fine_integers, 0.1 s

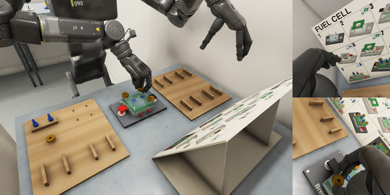R 448 36 61, 0 1 -100, 89 45 0, 17, tips 15 30 124, 24 62 126, 6 62 125, -10 41 57, -22 42 51. L 618 225 235, 0 -1 -100, -94 -33 0, 96, tips 15 12 123, 21 -106 124, 4 -106 125, -13 -107 122, -28 -105 102. Base. Camera 889 -249 446, -63 45 -64, 56 83 3
44833,3608,6069,-16419,-26680,-173,1682,1457,3000,12424,2413,6170,12573,637,6194,12516,-990,4103,5689,-2194,4157,5146,61831,22461,23498,25620,-18092,24,9600,1510,1200,12308,2141,-10598,12413,386,-10607,12493,-1307,-10706,12159,-2797,-10454,10211,0,0,0

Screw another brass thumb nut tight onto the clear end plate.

44859,3568,6114,-22911,-21367,-140,213,1636,4549,11946,2199,5146,12273,596,5346,12140,-992,4197,5610,-2142,4113,5195,61835,22478,23473,25622,-18091,23,9600,1520,1172,12320,2134,-10597,12425,386,-10611,12488,-1297,-10618,12154,-2821,-10493,10211,-2,-1,1
